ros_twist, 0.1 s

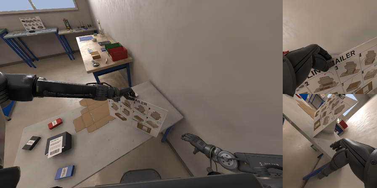R 270 -299 151, 18 10 -98, 84 49 21, 81, tips 13 -10 103, 18 89 104, 3 90 105, -11 90 102, -24 88 86. L 501 18 337, -8 -46 -89, -81 54 -21, 0, tips 14 -38 102, 17 -48 105, 3 -45 104, -10 -43 102, -23 -44 91. Base. Camera 134 -6 779, 67 -5 -74, -7 -100 0

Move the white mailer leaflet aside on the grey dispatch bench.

right_twist: {linear: {x: 0.000, y: 0.000, z: 0.000}, angular: {x: 0.00, y: 0.00, z: 0.00}}
right_gripper: {position: 0.081}
right_thumb: {thumb_x: 0.000, thumb_y: 0.000, thumb_z: 0.000}
right_index: {index_x: 0.000, index_y: 0.000, index_z: 0.000}
right_middle: {middle_x: 0.000, middle_y: 0.000, middle_z: 0.000}
right_ring: {ring_x: 0.000, ring_y: 0.000, ring_z: 0.000}
right_little: {little_x: 0.000, little_y: 0.000, little_z: 0.000}
left_twist: {linear: {x: -0.001, y: -0.003, z: 0.001}, angular: {x: 0.00, y: 0.00, z: 0.00}}
left_gripper: {position: 0.000}
left_thumb: {thumb_x: 0.000, thumb_y: 0.000, thumb_z: 0.000}
left_index: {index_x: 0.000, index_y: 0.000, index_z: 0.000}
left_middle: {middle_x: 0.000, middle_y: 0.000, middle_z: 0.000}
left_ring: {ring_x: 0.000, ring_y: 0.000, ring_z: 0.000}
left_little: {little_x: 0.000, little_y: 0.000, little_z: 0.000}
cmd_vel: {linear: {x: 0.143, y: -0.017}, angular: {z: -0.52}}
